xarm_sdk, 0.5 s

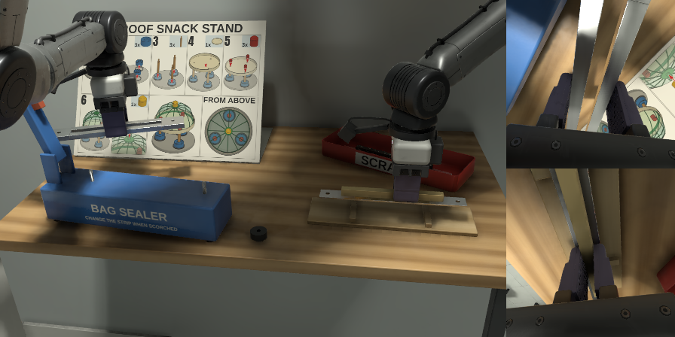R -78 -178 54, -1 0 -100, 73 -68 0, 11. L 322 170 127, 0 0 -100, 93 -37 0, 41. Base. Camera -597 407 488, 77 -44 -45, -52 -85 -5
right.set_servo_cartesian([-78.1, -177.6, 54.3, -179.8, 0.2, 47.0])
right.set_gripper_position(100)
left.set_servo_cartesian([321.9, 170.5, 127.4, -179.9, -0.1, 68.4])
left.set_gripper_position(374)
base.move(0.0, 0.0, 0.0)

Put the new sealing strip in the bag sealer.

right.set_servo_cartesian([-62.4, -153.3, 124.2, -180.2, 0.1, 46.5])
right.set_gripper_position(55)
left.set_servo_cartesian([322.0, 170.5, 128.0, -179.9, -0.1, 68.4])
left.set_gripper_position(299)
